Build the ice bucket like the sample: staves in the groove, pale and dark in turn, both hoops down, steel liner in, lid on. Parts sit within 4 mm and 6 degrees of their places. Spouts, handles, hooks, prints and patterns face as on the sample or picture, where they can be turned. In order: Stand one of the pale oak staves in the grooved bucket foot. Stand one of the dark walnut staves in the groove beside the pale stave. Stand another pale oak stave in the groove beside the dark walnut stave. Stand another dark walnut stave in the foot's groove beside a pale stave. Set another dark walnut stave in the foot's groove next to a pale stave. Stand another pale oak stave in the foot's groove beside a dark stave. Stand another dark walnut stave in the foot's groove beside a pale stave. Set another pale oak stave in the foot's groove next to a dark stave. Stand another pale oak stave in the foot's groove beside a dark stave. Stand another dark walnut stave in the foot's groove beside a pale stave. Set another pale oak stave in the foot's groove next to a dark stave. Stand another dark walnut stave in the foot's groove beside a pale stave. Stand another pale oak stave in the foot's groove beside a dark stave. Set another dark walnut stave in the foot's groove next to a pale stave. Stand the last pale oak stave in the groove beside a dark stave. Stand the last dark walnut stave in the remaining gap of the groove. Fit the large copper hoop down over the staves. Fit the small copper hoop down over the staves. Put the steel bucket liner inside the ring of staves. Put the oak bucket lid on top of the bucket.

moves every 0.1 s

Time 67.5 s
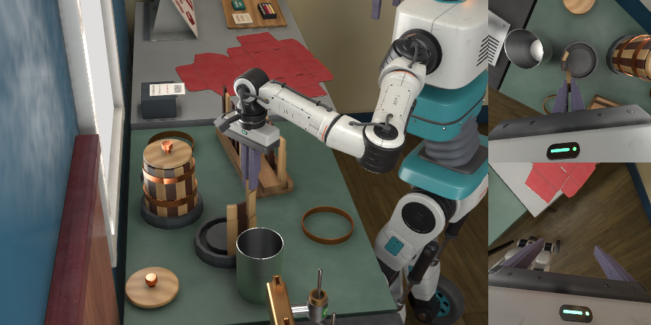C535 R616702757499600500563500578128e690620747 L504731560500600500422500563007e568678523

L499502489500490500500
L500501495500495500500
hold
hold
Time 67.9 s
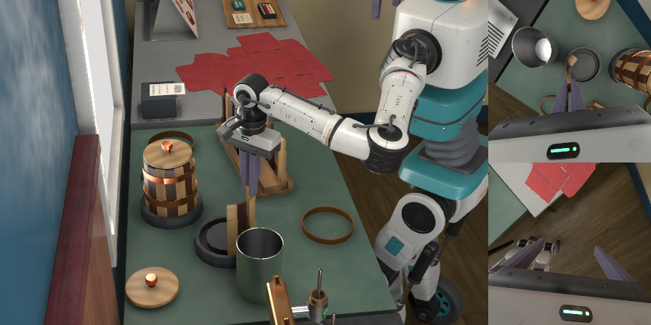C535 R616702757499600500563500578128e690620747 L504732557500600500416500555007e569678523

L498508497500500500500e501504500
L496515494500499500500
L497514495
L499510498
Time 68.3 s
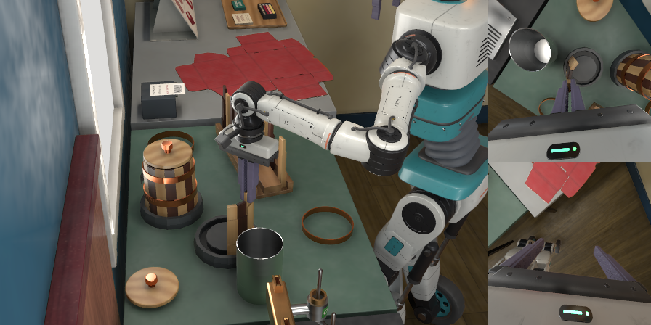C535 R616702757499600500563500578128e690620747 L502737555500600500416500554007e570679523

L500510500
L500510500
L500509500
L500507500
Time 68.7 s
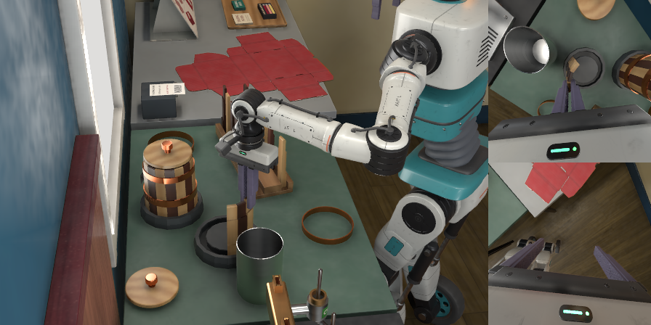C535 R616702757499600500563500578128e690620747 L502741555500600500416500554007e570679523

L500504500
hold
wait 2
L500500500500500500523
hold
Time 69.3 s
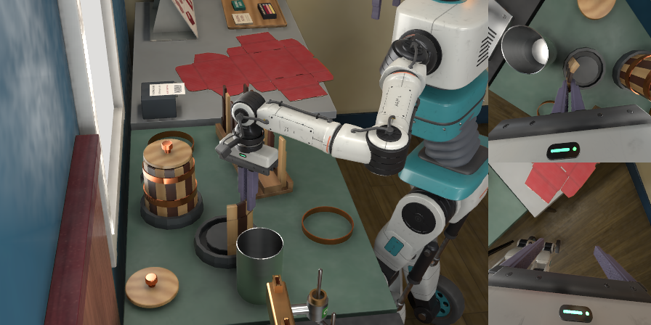C535 R616702757499600500563500578128e690620747 L502742555500600500416500554007e570679523

hold
hold
hold
hold
L500497500
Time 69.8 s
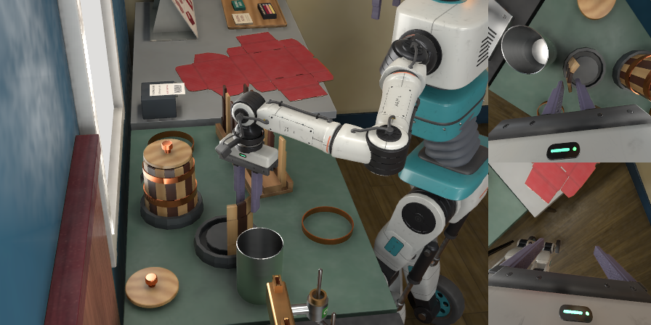C535 R616702757499600500563500578128e690620747 L502742555500600500416500554030e570679523

L500491500
L501482503500502500500
L502472507500505500500e495502502
L504474520500514500500
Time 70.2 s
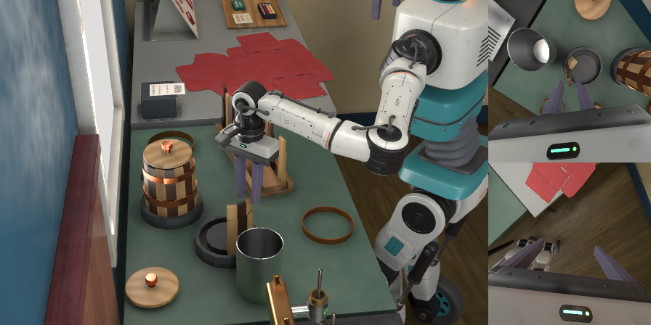C535 R616702757499600500563500578128e690620747 L503734557500600500418500557030e569679523

L506487538500527500500
L508497550499537500500
L510500555499541500500
L511500557500542499500
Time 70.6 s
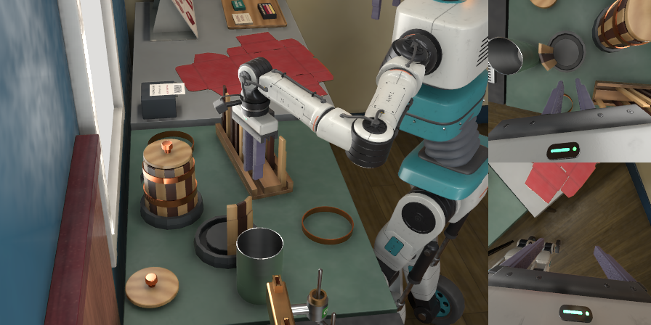C535 R616702757499600500563500578128e690620747 L507731577499600499456500590030e561675526

L510500557501542499500
L510500557501542500500
L510500557501542500500
L511500557500542499500
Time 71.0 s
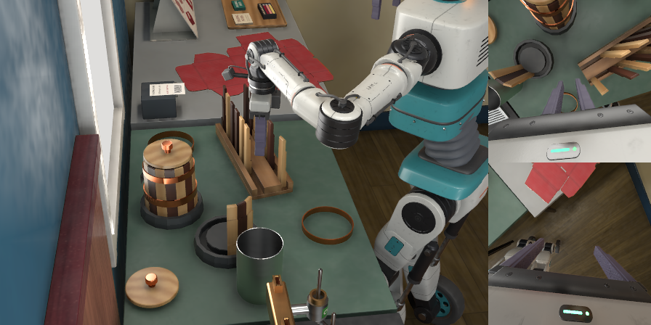C535 R616702757499600500563500578128e690620747 L511731599499600500512501599030e545669535

L510500557500542500500
L510500557501542500500e465483540
L510499557501541500500e467483542
L509501553501539500500e471486546
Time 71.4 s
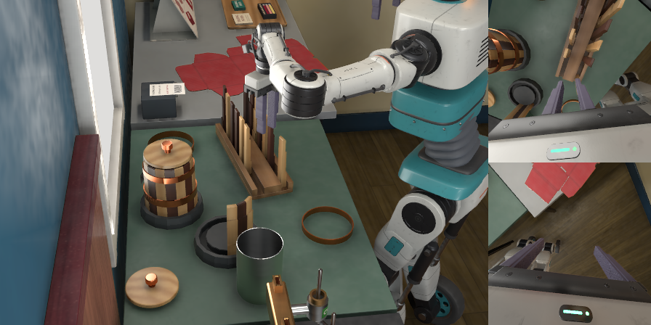C535 R616702757499600500563500578128e690620747 L516731627499600499575501566030e529662553

L509507547500535499500
L506514535501526500500
L503523520501515500500
L501525508501506500500
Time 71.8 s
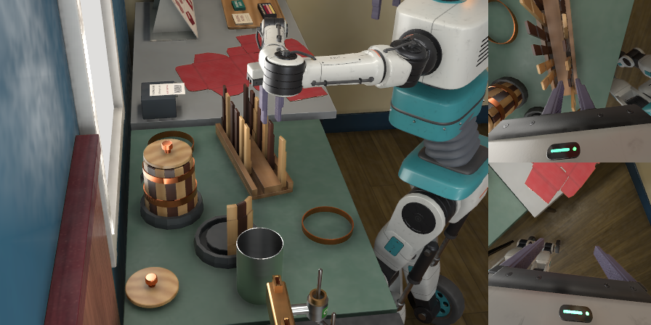C535 R616702757499600500563500578128e690620747 L520737643500600499595500531030e521661569

L500519502
L500511500
hold
L500501500
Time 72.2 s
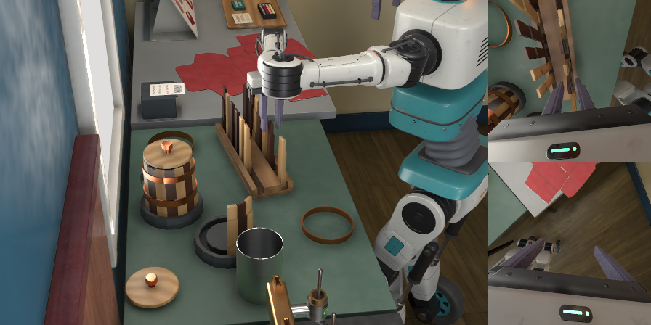C535 R616702757499600500563500578128e690620747 L520743643500600500595500530030e521663569

hold
hold
L500500500500500500470
hold
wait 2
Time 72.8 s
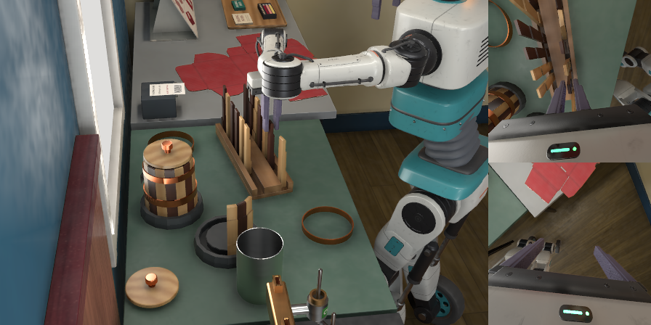C535 R616702757499600500563500578128e690620747 L520743643500600500595500530009e521663569

hold
hold
L500497500
L500491500
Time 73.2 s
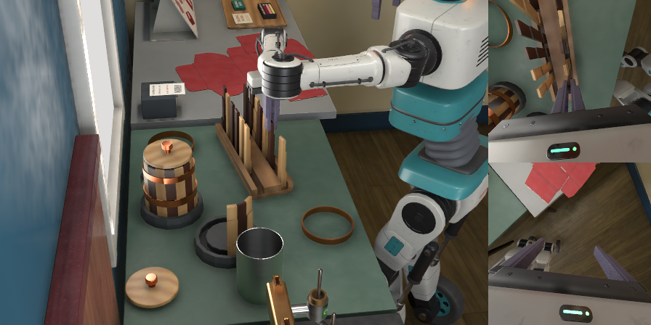C535 R616702757499600500563500578128e690620747 L520742643500600500595500530007e521663569

L500484500
L500477499
L499477490500502500500
L497483474500504500500
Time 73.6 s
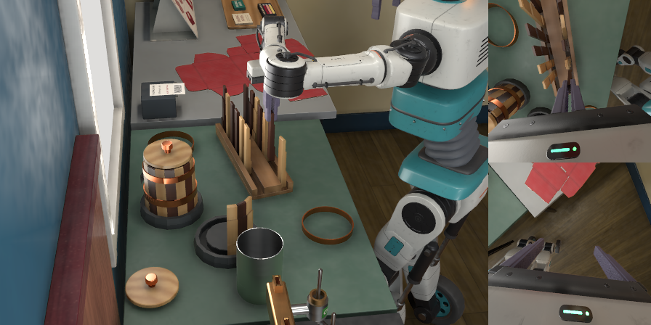C535 R616702757499600500563500578128e690620747 L519734642500600500596500528007e522661567

L496490459500506500500
L495495449500509500500
L494499444499510500500
L494499443499509500500
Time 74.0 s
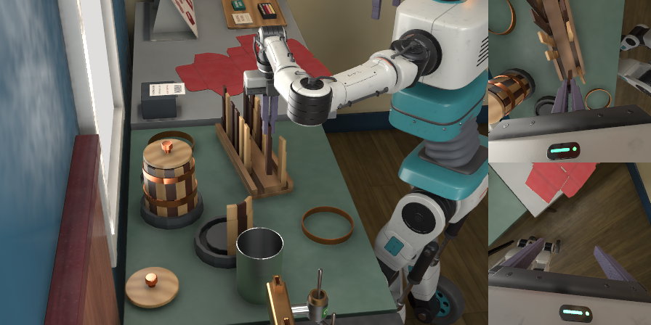C535 R616702757499600500563501578128e690620747 L517731617500600501599500515007e533665547

L494499443499509500500
L494499443499510500500
L494499443499510500500e542518471
L494499443499509500500e540519477
